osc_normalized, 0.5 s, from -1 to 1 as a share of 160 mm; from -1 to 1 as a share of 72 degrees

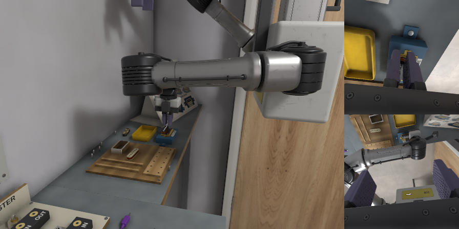R 500 30 487, 0 0 -100, 0 -100 0, 94. L 419 -25 56, 1 0 -100, -100 1 -1, 9. Base. Camera 211 849 381, 20 -93 -31, -97 -22 3

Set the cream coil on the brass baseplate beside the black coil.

[0.000, 0.000, 0.000, 0.000, 0.000, 0.000, -1.00, 0.019, 0.081, 0.104, -0.001, 0.000, 0.076, -0.13, 0.000, 0.000, 0.000]
